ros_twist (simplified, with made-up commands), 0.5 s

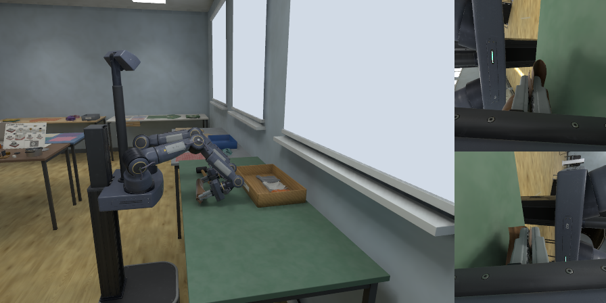R 389 -167 60, -93 4 -37, -37 2 93, 4. L 401 73 60, -93 4 -37, 37 -2 -93, 4. Base. Camera 260 -1587 688, 19 95 -25, 98 -19 0

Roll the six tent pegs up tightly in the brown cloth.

right_twist: {linear: {x: -0.026, y: -0.001, z: 0.004}, angular: {x: 0.01, y: 0.09, z: 0.00}}
right_gripper: {position: 0.000}
left_twist: {linear: {x: -0.026, y: -0.001, z: 0.003}, angular: {x: 0.00, y: 0.11, z: 0.00}}
left_gripper: {position: 0.000}
cmd_vel: {linear: {x: 0.000, y: 0.000}, angular: {z: 0.000}}
